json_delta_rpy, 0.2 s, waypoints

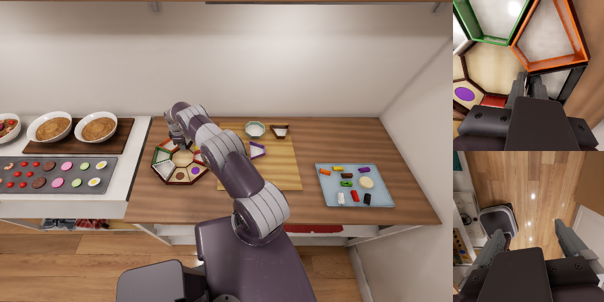R 379 -444 253, 0 0 -100, 0 -100 0, 94. L -145 684 32, 0 1 -100, 22 98 1, 18. Base. Head 78 56. Camera -46 71 844, 12 55 -83, 98 -21 0

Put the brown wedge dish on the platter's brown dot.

{"right": {"position": {"x": 0.1, "y": -0.1, "z": -0.1}}, "left": {"position": {"x": 0.3, "y": -0.4, "z": 0.6}}, "base": {"forward": 0.0, "left": 0.1, "turn_left": 0.0}, "head": {"pan": -0.1, "tilt": 0.0}}
